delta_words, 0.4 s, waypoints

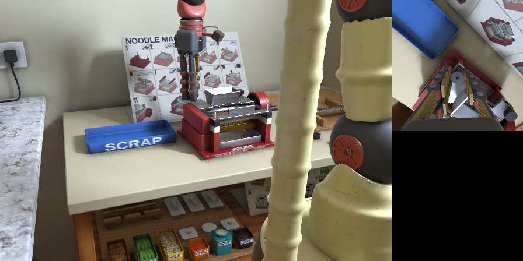R -10 298 1011, 1 100 -1, 43 0 90, 26. Camera 432, 0 38 92, 100 0 0

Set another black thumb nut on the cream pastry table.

R up 2 away 1 ccw 54 tipleft 1 close 5
